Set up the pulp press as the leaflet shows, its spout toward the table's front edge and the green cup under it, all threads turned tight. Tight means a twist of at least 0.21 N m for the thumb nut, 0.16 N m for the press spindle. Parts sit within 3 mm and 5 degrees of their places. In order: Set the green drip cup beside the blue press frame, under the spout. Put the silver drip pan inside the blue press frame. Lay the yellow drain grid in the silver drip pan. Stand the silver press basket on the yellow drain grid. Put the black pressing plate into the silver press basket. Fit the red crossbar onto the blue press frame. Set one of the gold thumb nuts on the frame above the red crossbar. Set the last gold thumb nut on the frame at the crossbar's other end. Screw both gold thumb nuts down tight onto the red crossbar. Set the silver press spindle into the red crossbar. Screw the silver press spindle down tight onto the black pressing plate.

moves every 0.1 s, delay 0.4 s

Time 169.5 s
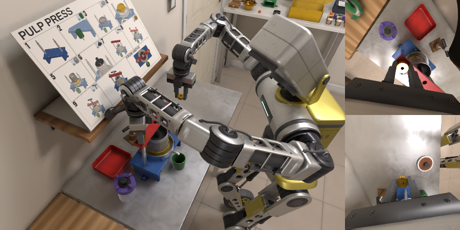C545 R508675454500600500593500465028e548622515 L472664387500600500494500600029e528616342

R483479475500469500500e484493473
R481482477500472500500e485496473
R481486480500475500500e487497475
R485491486499482500500
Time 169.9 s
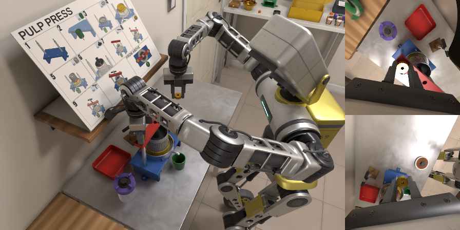C545 R503664442500600500599500511028e542616505 L472664387500600500494500600029e528616342

R490495492499490500500
R495498497500495500500
R498499499
hold
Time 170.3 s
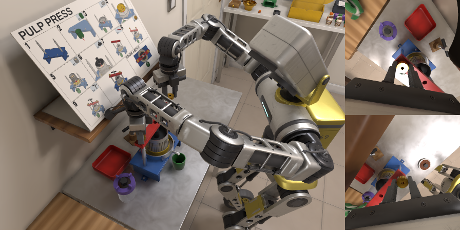C545 R496657432500600500587499550028e535614493 L472664387500600500494500600029e528616342

hold
hold
hold
hold
R500501499
